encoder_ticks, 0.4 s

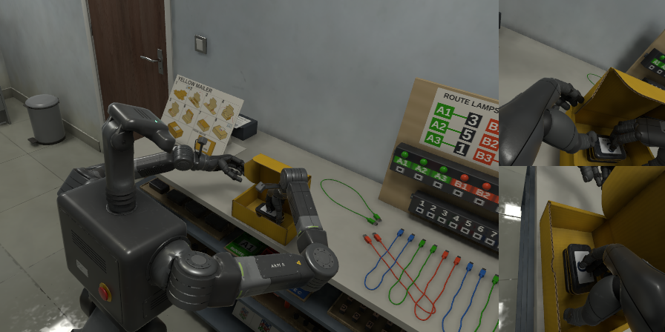R joints 76 27 -65 84 75 -74 -7, 550 -61 918, -6 -11 -99, 53 84 -12, 71, tips 15 4 124, 21 89 126, 4 90 125, -12 90 121, -27 89 109. L joints 48 47 -44 111 46 -40 93, 563 107 995, 24 -87 -43, -96 -27 0, 54, tips 16 -20 125, 20 -88 126, 4 -90 125, -12 -90 122, -27 -93 108. Torso joints 262. Base. Camera -350 -652 1805, 66 52 -54, 66 -75 7
2917,2356,1303,3002,2904,1207,1973,71,15,4,124,21,89,126,4,90,125,-12,90,121,-27,89,109,2593,2586,1552,3308,2577,1598,3104,54,16,-20,125,20,-88,126,4,-90,125,-12,-90,122,-27,-93,108,262,0,0,2048

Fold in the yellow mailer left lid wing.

2916,2353,1298,2995,2904,1201,1972,71,15,4,124,21,88,125,3,93,126,-12,90,121,-28,91,109,2568,2441,1570,3343,2322,1433,3260,56,15,-17,124,21,-85,125,4,-86,125,-12,-82,122,-27,-83,109,261,0,0,2048
